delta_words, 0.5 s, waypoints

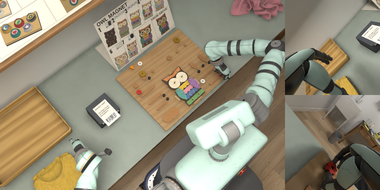R 437 1420 689, 0 100 0, 75 0 -66, 14, tips 14 20 90, 14 56 92, 6 37 60. L -210 1200 248, 1 100 0, 67 -1 -74, 81, tips 13 10 103, 18 -89 104, 3 -90 105. Base. Camera 1431, 2 93 38, 100 -2 0

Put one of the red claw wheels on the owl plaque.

R left 12 up 29 near 9 tipaway 0 close 5t500503499i501496498m500500497 L left 1 tipaway 0 B500501500
